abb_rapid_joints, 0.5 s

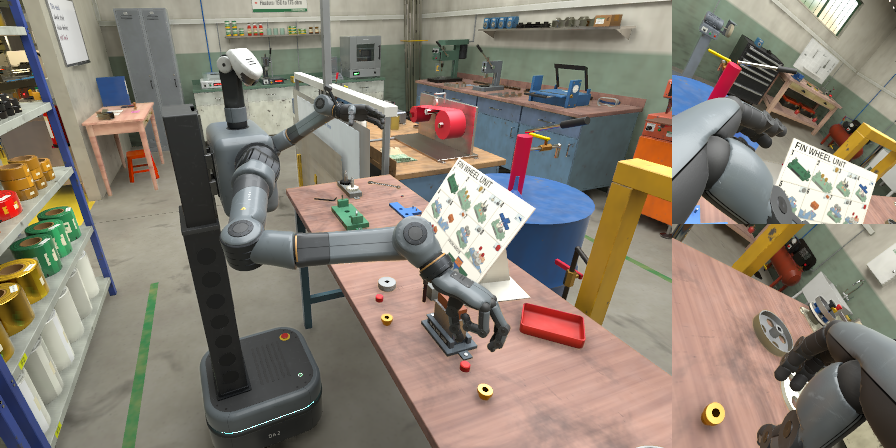R joints -39 68 41 94 37 -58 40, 322 -812 963, -3 -28 -96, 58 -79 21, 45, tips 17 18 123, 26 78 125, 6 79 124, -13 40 66. L joints 32 55 -9 113 -83 47 -125, 512 44 1190, -9 -95 -28, -99 11 -6, 96, tips 17 13 122, 29 -106 123, 6 -107 125, -18 -107 121. Torso joints 604. Base. Camera -116 -1242 1485, 32 84 -44, 93 -37 -3
T_ROB_R: MoveAbsJ [-39.5,67.6,40.6,93.9,37.1,-58.4,40.3], vmax, fine, tool0;
T_ROB_R: g_MoveTo 44.6;
T_ROB_R: Set_thumb [17.4,17.6,123.4];
T_ROB_R: Set_index [26.4,78.4,124.7];
T_ROB_R: Set_middle [5.6,79.0,124.2];
T_ROB_R: Set_ring [-13.1,40.3,65.8];
T_ROB_L: MoveAbsJ [31.7,55.0,-8.9,112.9,-83.3,46.8,-124.7], vmax, fine, tool0;
T_ROB_L: g_MoveTo 96.0;
T_ROB_L: Set_thumb [16.8,12.6,122.0];
T_ROB_L: Set_index [29.1,-106.0,123.5];
T_ROB_L: Set_middle [5.6,-106.9,124.6];
T_ROB_L: Set_ring [-18.0,-107.0,121.0];
Set_torso [603.9];
Set_base [0.0,0.0,0.0];

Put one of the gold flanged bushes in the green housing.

T_ROB_R: MoveAbsJ [-26.1,71.9,28.7,77.8,50.0,-60.4,41.6], vmax, fine, tool0;
T_ROB_R: g_MoveTo 49.4;
T_ROB_R: Set_thumb [16.6,13.8,123.4];
T_ROB_R: Set_index [26.5,80.2,124.9];
T_ROB_R: Set_middle [5.6,80.0,124.2];
T_ROB_R: Set_ring [-13.1,40.3,65.9];
T_ROB_L: MoveAbsJ [31.7,55.0,-8.9,112.9,-83.2,46.8,-124.7], vmax, fine, tool0;
Set_base [-0.2,0.0,0.0];
